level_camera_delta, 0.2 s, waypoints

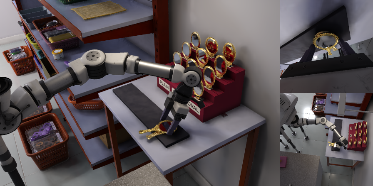R 51 700 831, -44 89 -9, 21 0 -98, 79. Base. Camera 738, -4 55 84, 100 8 0

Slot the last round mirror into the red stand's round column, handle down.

R501480500500500500492 B500500500
